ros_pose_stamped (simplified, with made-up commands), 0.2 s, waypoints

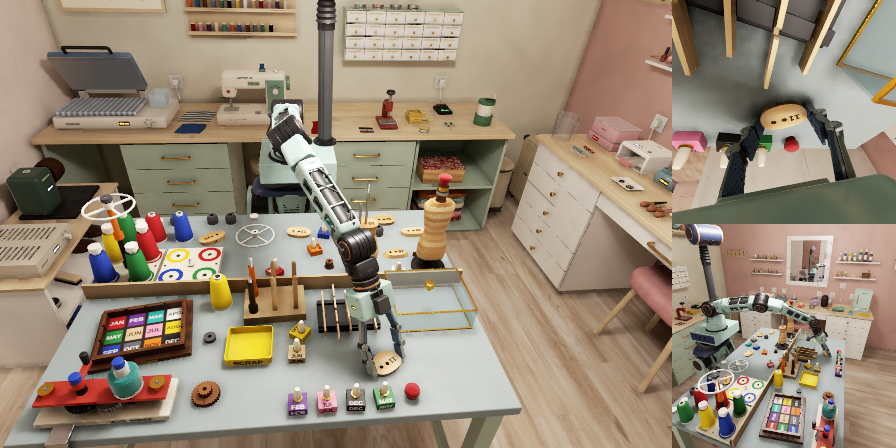R 792 217 883, 41 24 -88, -51 86 0, 74. Base. Camera 1389 23 1683, -82 9 -57, 9 100 3
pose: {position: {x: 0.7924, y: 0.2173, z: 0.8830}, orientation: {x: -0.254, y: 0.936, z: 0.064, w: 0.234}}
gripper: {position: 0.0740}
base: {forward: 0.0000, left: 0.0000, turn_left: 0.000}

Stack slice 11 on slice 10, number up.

pose: {position: {x: 0.7885, y: 0.2159, z: 0.9097}, orientation: {x: -0.257, y: 0.936, z: 0.062, w: 0.234}}
gripper: {position: 0.0642}
base: {forward: -0.0004, left: 0.0003, turn_left: 0.000}
